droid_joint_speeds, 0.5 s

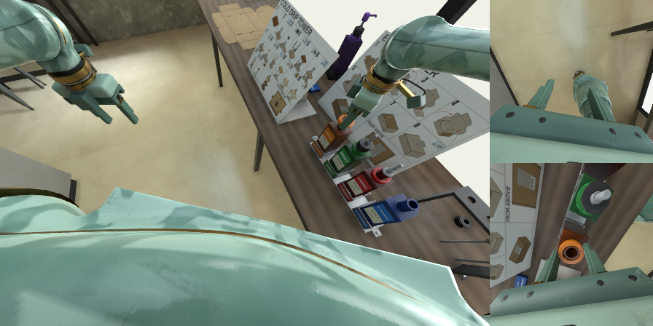R joints 104 39 -110 92 122 -89 11, 515 -214 178, 0 0 -100, -92 40 0, 45. L joints 76 90 -72 124 123 -106 -101, 343 420 212, 0 -1 -100, 22 -98 1, 64. Torso joints 352. Base. Camera 121 14 567, 42 10 -90, 22 -97 0

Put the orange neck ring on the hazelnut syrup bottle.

[-0.10, -0.01, 0.00, -0.04, -0.11, 0.08, -0.04, 0.61, 0.00, 0.00, 0.00, 0.00, 0.00, 0.00, 0.00, 0.42, 0.000, 0.000, 0.000, 0.000]
